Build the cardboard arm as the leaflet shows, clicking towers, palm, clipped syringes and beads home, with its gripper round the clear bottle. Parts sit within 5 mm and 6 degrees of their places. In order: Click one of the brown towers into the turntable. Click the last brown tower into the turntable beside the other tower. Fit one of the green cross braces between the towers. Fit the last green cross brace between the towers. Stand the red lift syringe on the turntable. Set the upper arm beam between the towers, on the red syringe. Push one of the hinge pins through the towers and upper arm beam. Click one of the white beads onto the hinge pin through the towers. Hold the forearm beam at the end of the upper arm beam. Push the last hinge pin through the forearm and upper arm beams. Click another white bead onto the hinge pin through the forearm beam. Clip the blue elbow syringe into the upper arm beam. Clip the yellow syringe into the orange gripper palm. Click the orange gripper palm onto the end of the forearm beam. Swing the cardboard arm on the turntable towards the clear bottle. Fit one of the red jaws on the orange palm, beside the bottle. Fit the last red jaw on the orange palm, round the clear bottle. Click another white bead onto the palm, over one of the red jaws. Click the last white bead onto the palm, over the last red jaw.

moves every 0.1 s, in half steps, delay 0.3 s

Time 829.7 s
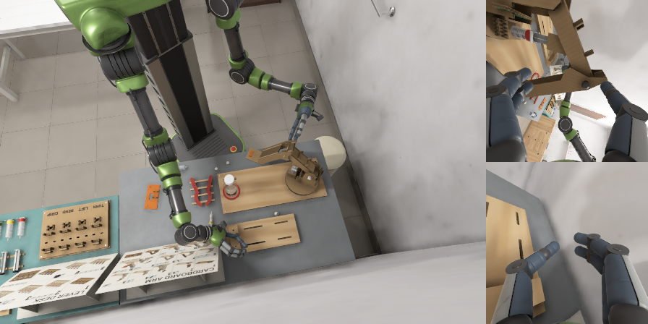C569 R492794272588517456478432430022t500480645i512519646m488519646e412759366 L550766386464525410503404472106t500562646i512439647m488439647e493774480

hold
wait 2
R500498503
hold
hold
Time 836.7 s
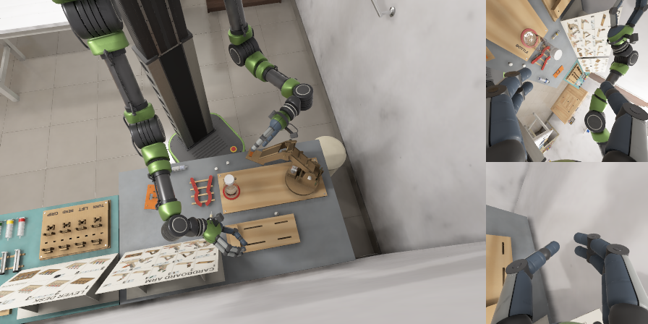C569 R492750272588518455478432430022t500480645i512519646m488519646e412714366 L506736362433553447475418449106t500562646i512439647m488439647e494728469

L438494500471496538500
hold
hold
hold
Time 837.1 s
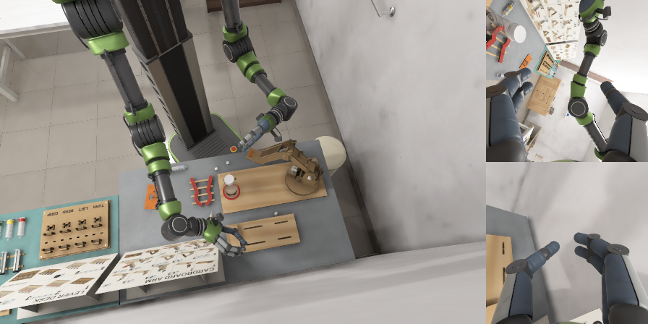C569 R492750272588517455477432430022t500480645i512519646m488519646e412714366 L491734361424518438502405469106t500562646i512439647m488439647e488729474

hold
hold
B502503504
B505511513
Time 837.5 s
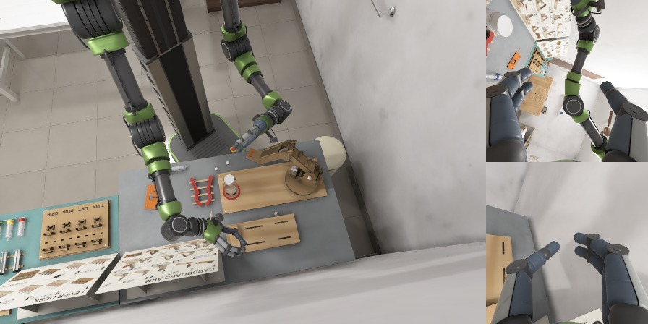C569 R493750272588517455478432430022t500480645i512519646m488519646e412714366 L490734361424514437505404472106t500562646i512439647m488439647e488729474

B508517521
L510500507 B507514518
B505509512
B509513518
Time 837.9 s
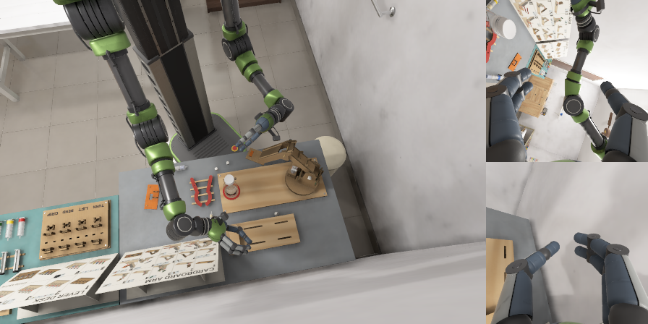C569 R502750275589517458480432429022t500480645i512519646m488519646e420714367 L497734364426515434506404472106t500562646i512439647m488439647e492729477

B516525533
B522535547
B524539552
B523536548
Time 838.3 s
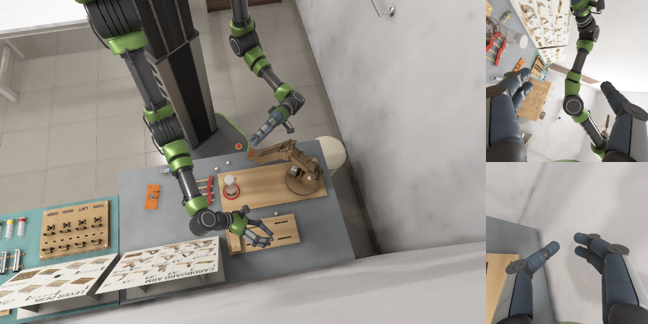C569 R523749282592517464484432428022t500480645i512519646m488519646e435714368 L511734370431515430507404472106t500562646i512439647m488439647e499729483

B518528536
B509514519
hold
R470492489501500496500
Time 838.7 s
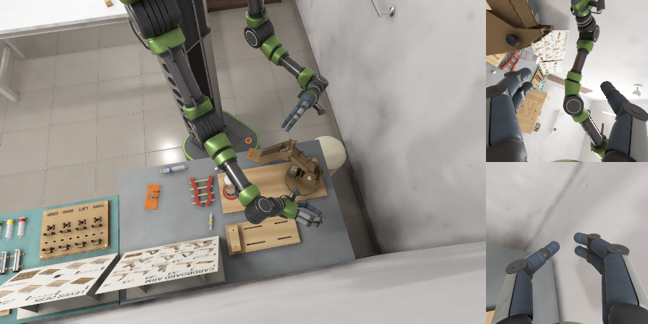C569 R571750302596519477496432427022t500480645i512519646m488519646e467714373 L547735388441513420513404474106t500562646i512439647m488439647e514729496

hold
hold
hold
R516502509
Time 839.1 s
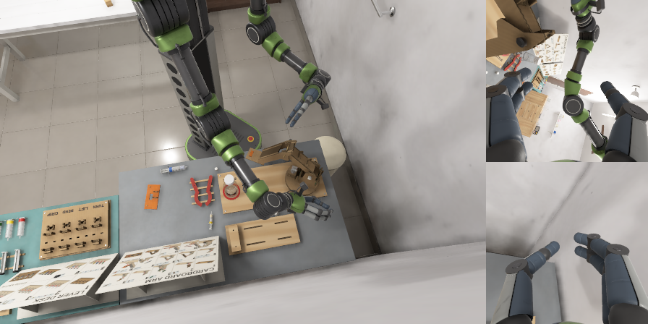C569 R567749302596516478495432426022t500480645i512519646m488519646e467714374 L542733387442515420511404474106t500562646i512439647m488439647e514729497

hold
L490496502500500500500
hold
hold
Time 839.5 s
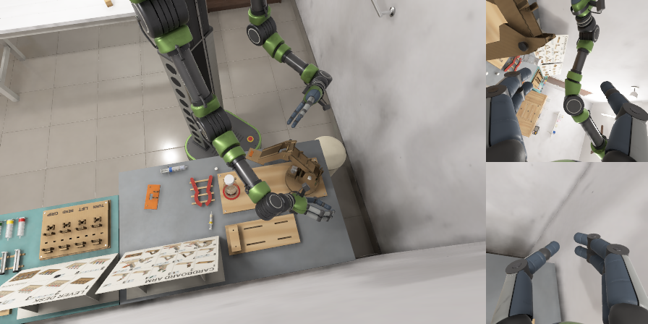C569 R571750303596518478496432427022t500480645i512519646m488519646e468714373 L547734388442514420513404474106t500562646i512439647m488439647e515729497

hold
hold
hold
R500506506e501506499 L502508504e501508499
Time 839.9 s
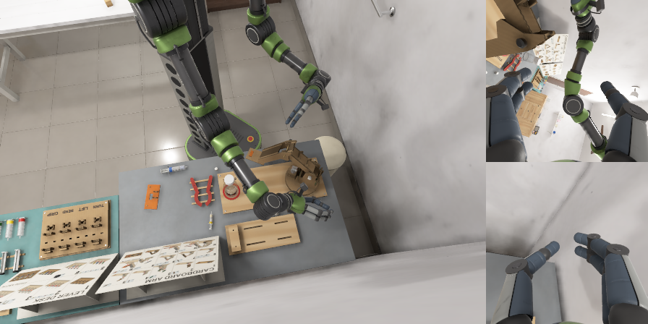C569 R569749302596517478495432427022t500480645i512519646m488519646e468714374 L544734388442514420512404474106t500562646i512439647m488439647e514729497

R496520504e501522499 L496522504e501524499
R494536503e501538499 L494538503e501540499
R496544502e503546497 L496544502e501548499
R499540501e503542497 L499540501e503544497
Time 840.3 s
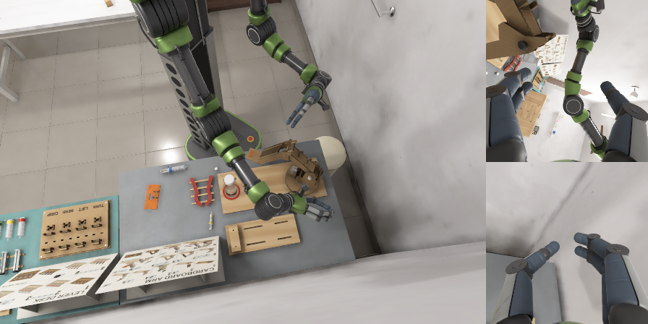C569 R570751303596517478495432427022t500480645i512519646m488519646e468715373 L545735388442514420512404474106t500562646i512439647m488439647e514731497

R501524501e503526497 L501524501e503528497
hold
hold
hold
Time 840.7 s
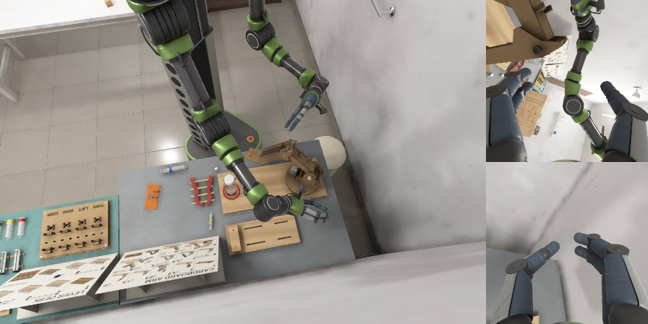C569 R569758302596517478495432427022t500480645i512519646m488519646e468723373 L545742388442514420512404474106t500562646i512439647m488439647e514738497

hold
hold
hold
R488516508514518502500t500501500
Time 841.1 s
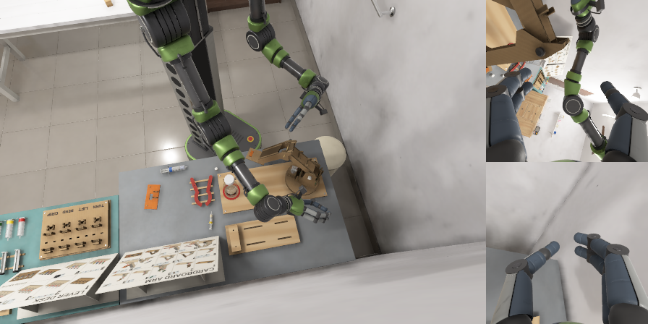C569 R569758302596517478495432427022t500480645i512519646m488519646e468723373 L545743388442514420512404474106t500562646i512439647m488439647e514738497

R479532514526538504500t500504499i500498500m500498500
R473546518537552507500t500501500i500500501m500500501
R470546518540556507500t500504499i500497500m500497500
R471548517541556508500t500501500i500499500m500499500
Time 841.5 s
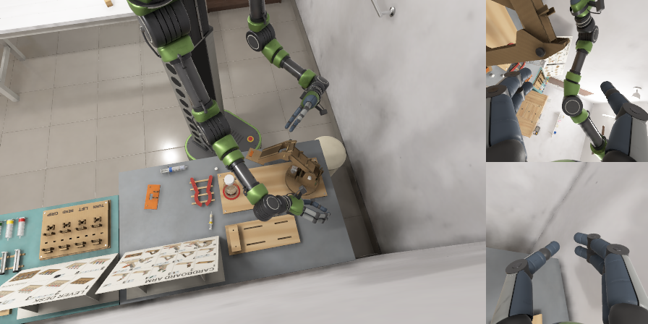C569 R568761303594520471490437423021t500481645i512519646m488519646e466726377 L545743387442514420512404474106t500562646i512439647m488439647e514738497

R471550514543556509500t500499501
R472552515543554509500
R471552514543556506500
R470550516543556506500
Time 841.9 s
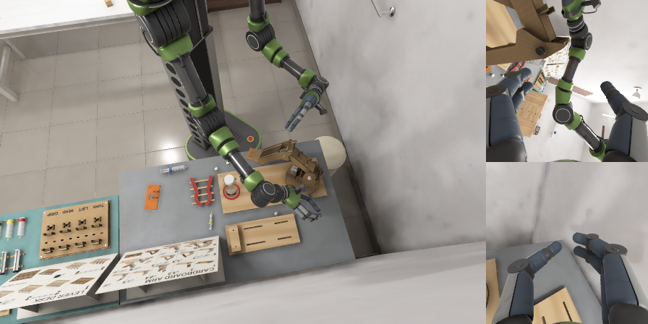C569 R563770305579535449466456417017t500483645i512517646m488517646e462731387 L545743388442514420512404474106t500562646i512439647m488439647e514738497

R468550517543556506500
R468550517541556505500
R467552519541558505500
R466552520540558504500
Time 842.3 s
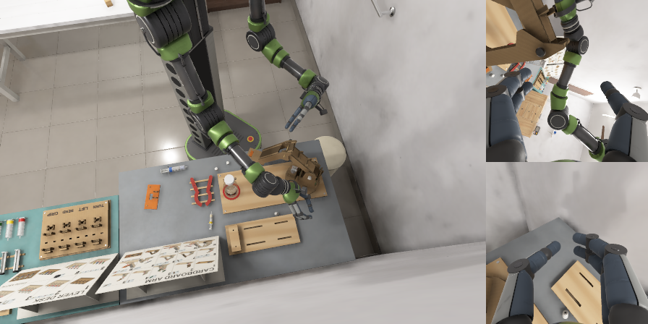C569 R557779306558553438441474424019t500482646i512517646m488517646e459734394 L545743388442514420512404474106t500562646i512439647m488439647e514738497

R464552522538558502500
R460552523540560501500
R460552523538560500500
R459554525537560498500
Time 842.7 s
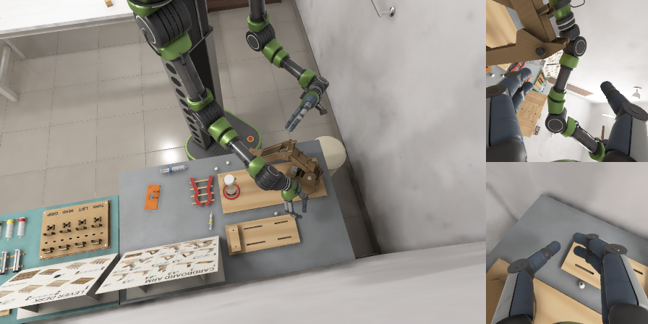C569 R551789309534569437418489443019t500481646i512517646m488517646e459735397 L545743388442514420512404474106t500562646i512439647m488439647e514738497

R457556526537560498500
R456556528537560498500
R453554528537562498500
R453554528537562498500
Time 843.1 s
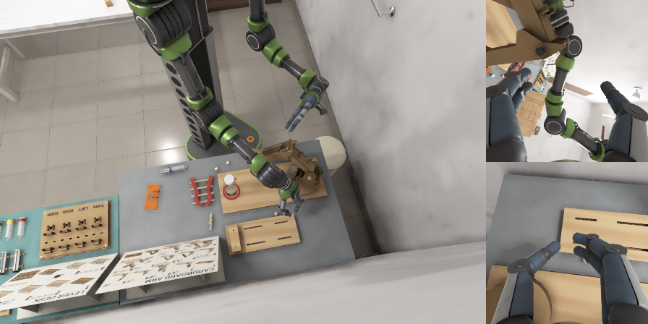C569 R544799313514583445404498474019t500481646i512517646m488517646e459735399 L545743388442514420512404474106t500562646i512439647m488439647e514738497

R457550526534558498500
R470536518524542500500
hold
hold
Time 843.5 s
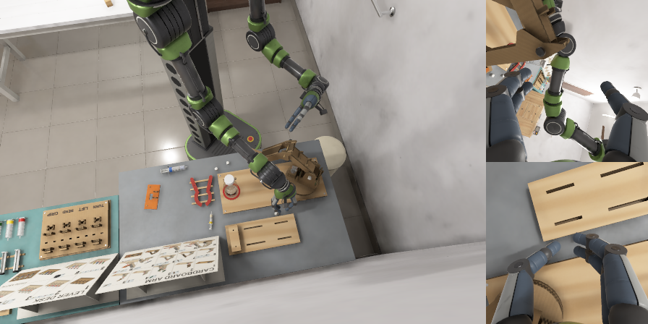C569 R536809318498593463400501509019t500481646i512517646m488517646e459735399 L545743388442514420512404474106t500562646i512439647m488439647e514738497

hold
hold
hold
hold
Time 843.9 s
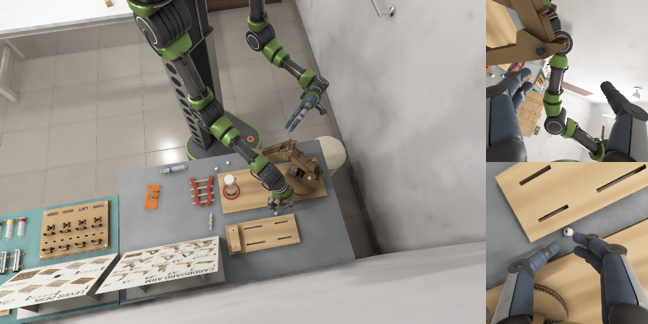C569 R534811319494595468402500519019t500481646i512517646m488517646e460735398 L545743388442514420512404474106t500562646i512439647m488439647e514738497

R495516493
R494534486501500499500
R494544483
R495542485503500500500 L499500501
R497532489
R497524492
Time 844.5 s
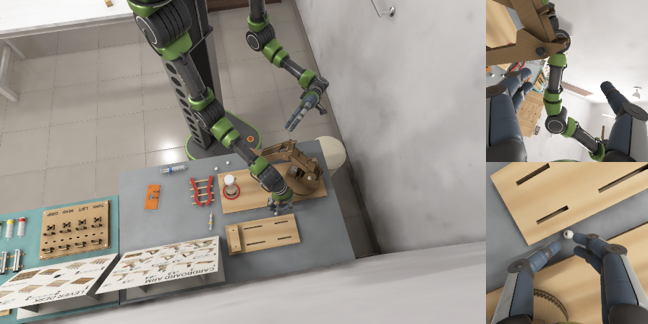C569 R533816317494595469402500519019t500481646i512517646m488517646e461734396 L545743388442514420512404474106t500562646i512439647m488439647e514738497

R497514497
hold
hold
Rm500501501
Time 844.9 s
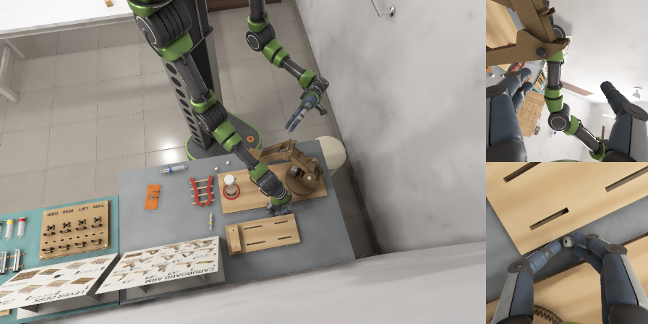C569 R533821315494595469402500519019t500482646i512517646m488517646e464732392 L545743388442514420512404474106t500562646i512439647m488439647e514738497

hold
hold
Rm500502501
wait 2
Rt500505500i500496500m500497501
hold
Rt500506500m500496501
Rt500506500i500496500m500495500
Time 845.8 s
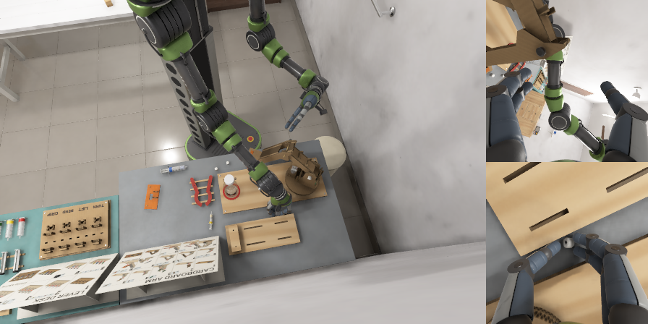C569 R533821315494595469402500519017t500482646i512516646m488517646e464732392 L545743388442514420512404474106t500562646i512439647m488439647e514738497

Rt500506500i500496501m500494500
Rt500503500i500496501
Rt500500499i500501500m500494500
Rt500503499i500497499m500498500
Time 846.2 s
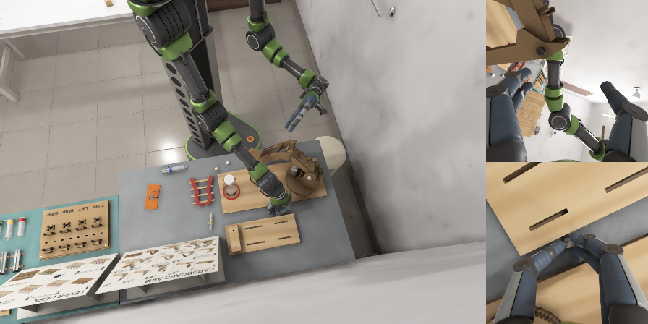C569 R533820315494595469402500519007t500489646i512512647m488514647e464732392 L545743388442514420512404474106t500562646i512439647m488439647e515738497

Rt500507497i500495497m500497498
Rt500508497i500494498m500497498
Rm500496498
Rt500505499
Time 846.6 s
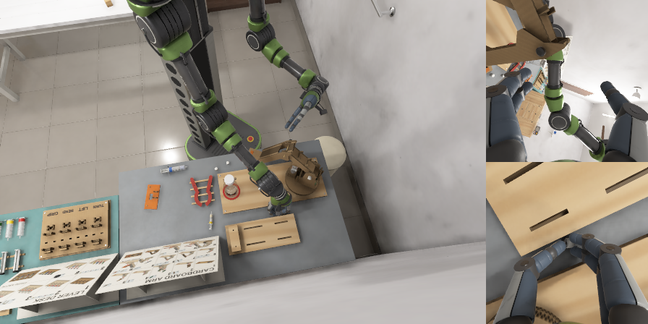C569 R533820315494595469402500519004t500491646i512511647m488512647e464732392 L545743388442514420512404474106t500562646i512439647m488439647e515738497

Rt500504499
hold
hold
R496500507
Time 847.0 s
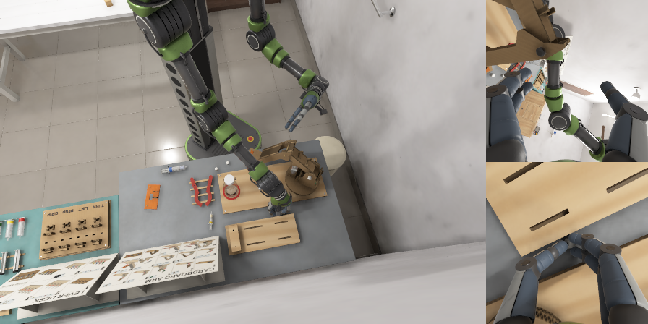C569 R533820315494595469402500519003t500492645i512511647m488511646e464732392 L545743388442514420512404474106t500562646i512439647m488439647e515738497

R496498510
R496494513
R495490514
R496484513t500506498i500493498
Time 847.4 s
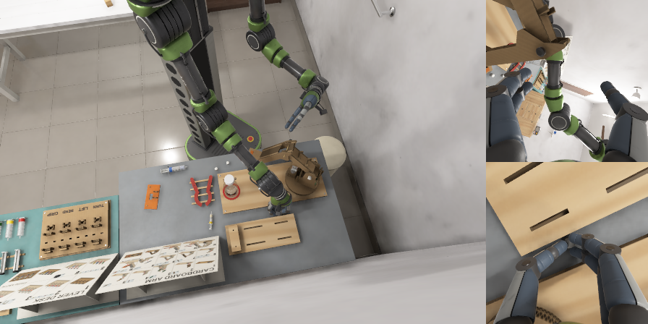C569 R533820315494595469402500519002t500492645i512512647m488510646e463733393 L545743388442514420512404474106t500562646i512439647m488439647e514738497

R499480510t500504498i500494498m500499500
R499486507
R499492504t500504498i500496498m500497499
Ri500496498m500497499
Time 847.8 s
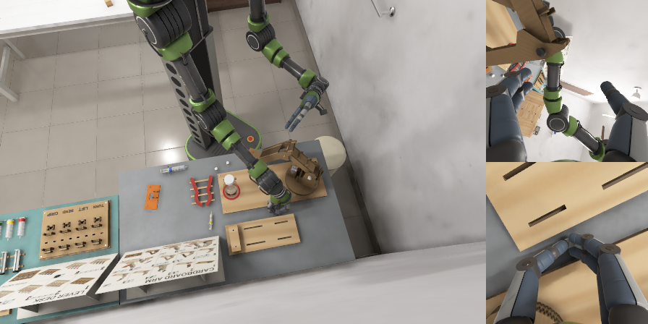C569 R532818317494595469402500519001t500493645i512511647m488510646e462734395 L545743388442514420512404474106t500562646i512439647m488439647e514738497

hold
hold
hold
hold
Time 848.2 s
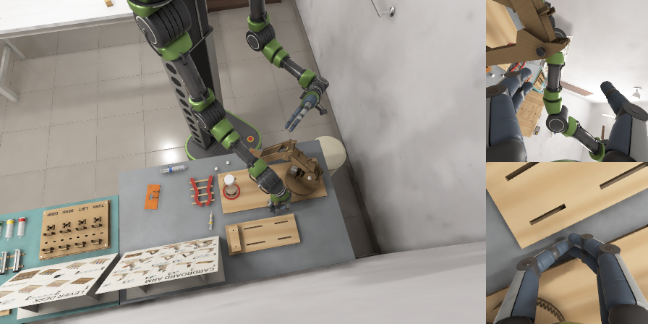C569 R532818317494595470402500519000t500494644i512510647m488511646e461734395 L545743388442514420512404474106t500562646i512439647m488439647e514738497

R496486504500496500500
R493476507501490501500
R486478512503480506500
R480486517505468510500
R475494518505460513500
R474496520506456514500
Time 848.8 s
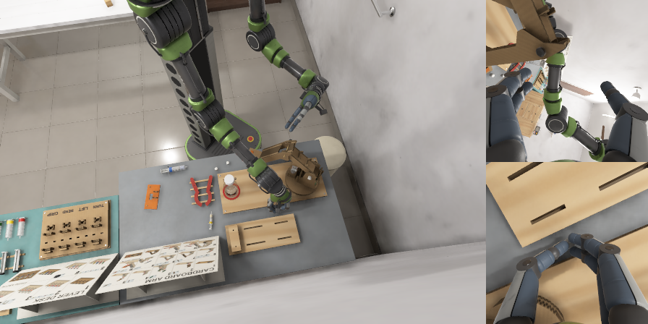C569 R532815318495595470401499515000t500494644i512510647m488511646e460735397 L545743388442514420512404474106t500562646i512439647m488439647e514738497

R476498521506456514500
R474498522506456514500
R474498522506456514500
R474498522508456515500
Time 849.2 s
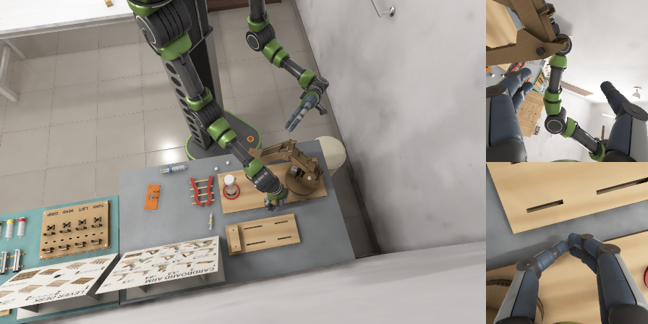C569 R528814321494596471401492492000t500494644i512510647m488511646e458735397 L545743388442514420512404474106t500562646i512439647m488439647e514738497

R474498522508456515500
R473498521506456514500
R473498521506458514500
R473498521506458514500
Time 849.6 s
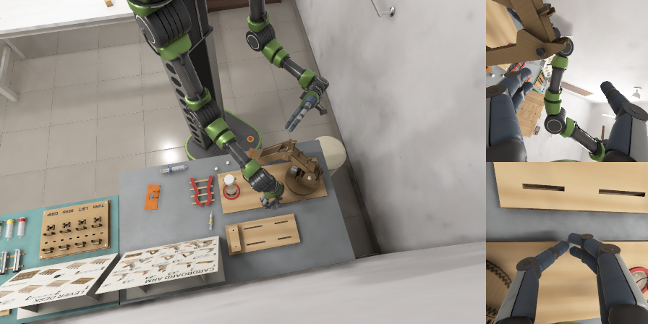C569 R524814324494596473406485470000t500494644i512510647m488511646e457735398 L545743388442514420512404474106t500562646i512439647m488439647e514738497

R474498522508456515500
R474498522508456515500
R474498522508456515500
R474498522506458514500
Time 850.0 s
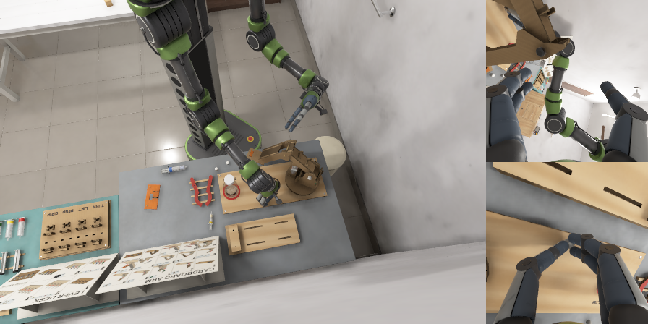C569 R519814328492596474420479444000t500494644i512510647m488511646e456735397 L545743388442514420512404474106t500562646i512439647m488439647e514738497

R474498522506456514500
R476500521506458514500
R480506517506466511500
R486514512503476508500
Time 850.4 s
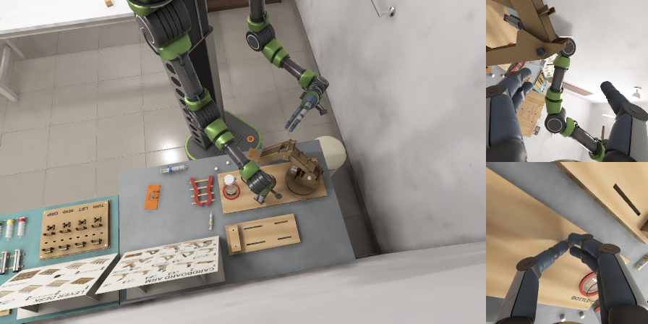C569 R515814332491597476439475424000t500494644i512510647m488511646e456735397 L545743388442514420512404474106t500562646i512439647m488439647e514738497

R490512508
R496506504
hold
hold
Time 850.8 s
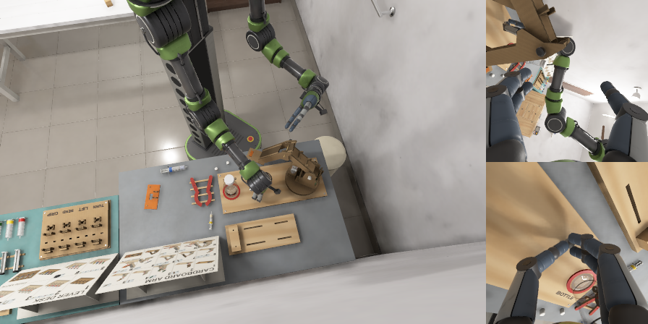C569 R512816334489597477457474414000t500494644i512510647m488511646e457735396 L545743388442514420512404474106t500562646i512439647m488439647e514738497

hold
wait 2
R499504501
R499508501
R500508503501500501500
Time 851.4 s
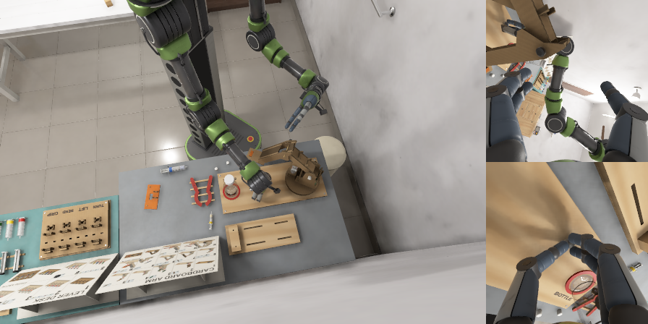C569 R512816334489597477458474413000t500494644i512510647m488511646e457735396 L545743388442514420512404474106t500562646i512439647m488439647e514738497

hold
hold
R497502503t500504499i500494498m500496499
Rt500504498m500495498
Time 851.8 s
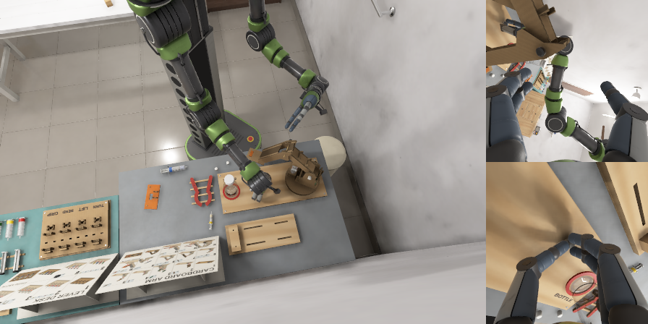C569 R512817334488597477458474413000t500494644i512511647m488511646e457735396 L545743388442514420512404474106t500562646i512439647m488439647e514738497

hold
Rt500502499i500495498m500496498
Rt500495501i500500499m500500499
Rt500488502i500505500m500505500
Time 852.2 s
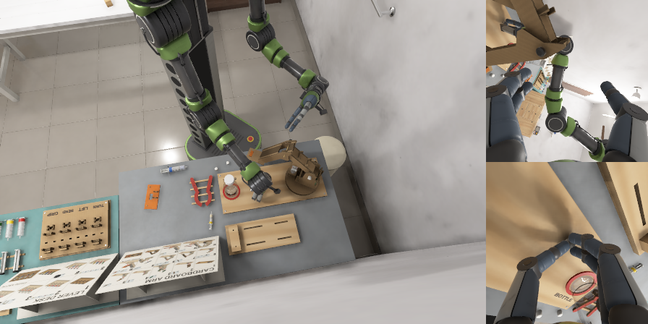C569 R512817334488597477458474413000t500495644i512511647m488511647e457735396 L545743388442514420512404474106t500562646i512439647m488439647e515738497

Rt500486502i500507500m500507501
Rt500489501i500508500m500508501
Ri500506500m500504500
Rt500495501i500502500
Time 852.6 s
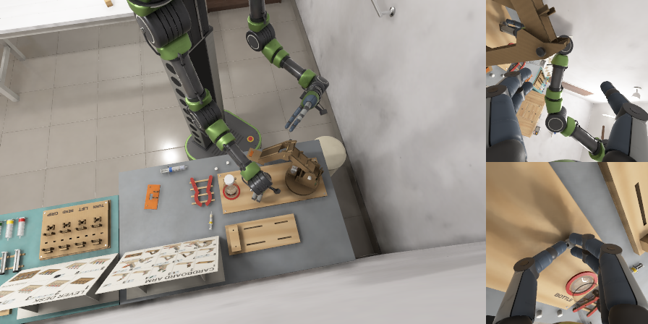C569 R512818334488597477458474413012t500486645i512515647m488515646e457735396 L545743388442514420512404474106t500562646i512439647m488439647e514738497

hold
Rt500495501i500499500
hold
hold
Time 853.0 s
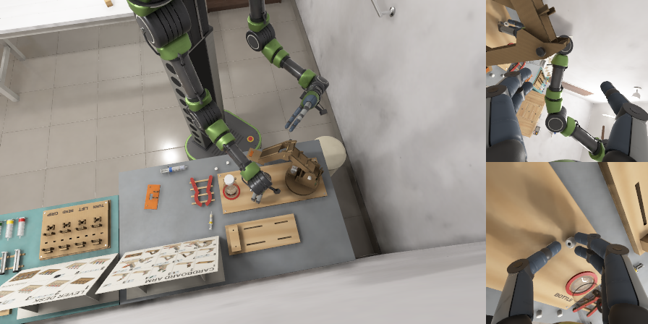C569 R511818334488597477458474413020t500482645i512519647m488519646e457735396 L545743388442514420512404474106t500562646i512439647m488439647e514738497

Rt500495501
hold
Rt500495502
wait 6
R500486506500502500500t500498501m500499500
R503472508501508501500
R504472504507526501500
R503480497511544502500t500502499
R501490490516556503500
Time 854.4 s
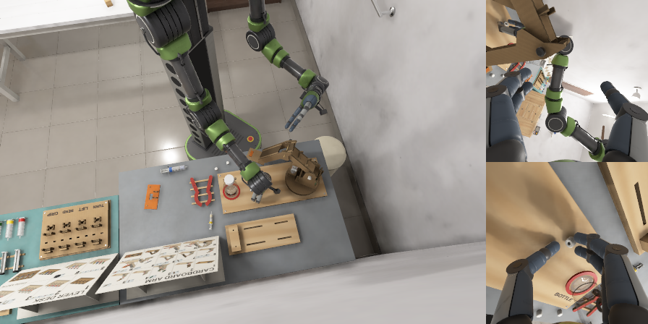C569 R511816335488597478457475413023t500479646i512519647m488518646e457735396 L545743388442514420512404474106t500562646i512439647m488439647e515738497

R499496486519562503500
R498498487519564503500t500501500
R498498487519566503500
R498498487519566503500
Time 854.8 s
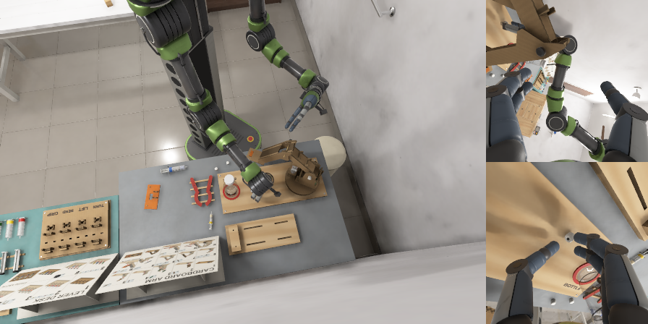C569 R512813334482598488437479425021t500480645i512519647m488518646e459734393 L545743388442514420512404474106t500562646i512439647m488439647e514738497

R498498487519566503500
R498498487519564503500
R498498487519564503500
R498498487519564503500
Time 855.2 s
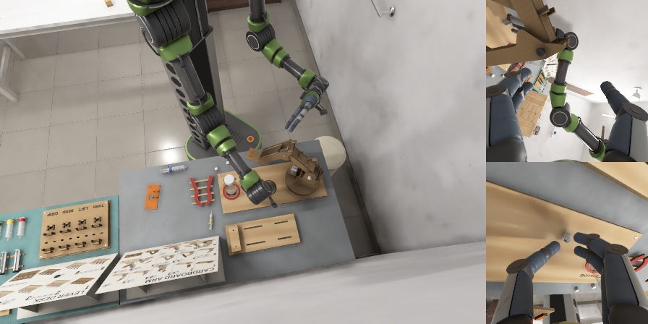C569 R512814332479597507413485452020t500481645i512519647m488518646e460732387 L545743388442514420512404474106t500562646i512439647m488439647e514738497

R495498487519566503500
R495498487519566503500
R497498489519566503500
R497498489517564505500
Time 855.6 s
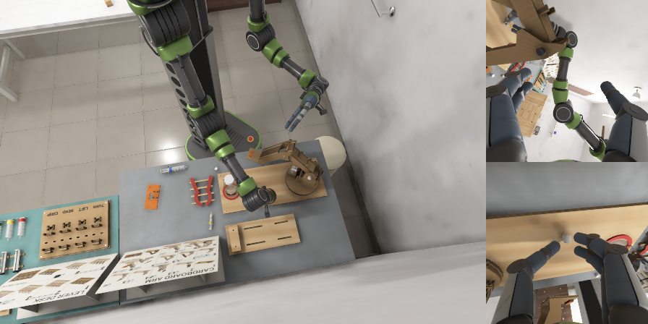C569 R512813330483595526402486487020t500481645i512519647m488518646e460730383 L545743388442514420512404474106t500562646i512439647m488439647e514738497

R497498489516560503500
R495498493511542502500
hold
R499498501
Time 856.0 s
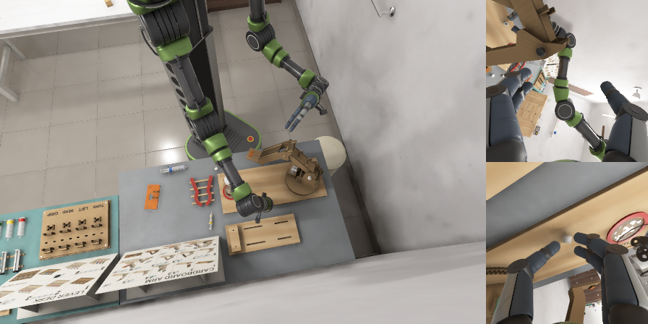C569 R511813328494591541404483523020t500481645i512519647m488518646e459729381 L545743388442514420512404474106t500562646i512439647m488439647e514738497

R500498503500502500500
hold
hold
hold
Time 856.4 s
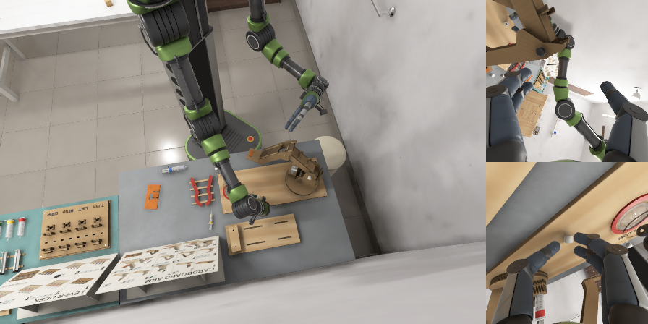C569 R511813327499589545408481536020t500481645i512519647m488518646e458730381 L545743388442514420512404474106t500562646i512439647m488439647e514738497

R499512510
R499524518499500501500
R500530521
R501524517
R501516511
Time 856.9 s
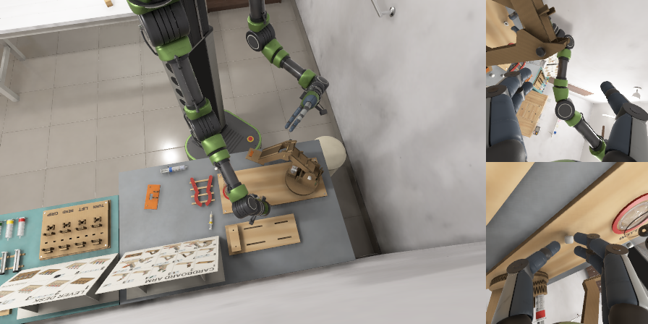C569 R511815328499589545409481536020t500481645i512519647m488518646e458730381 L545743388442514420512404474106t500562646i512439647m488439647e514738497

hold
R496508507500500500500t500498501
R496506507
Rt500497501
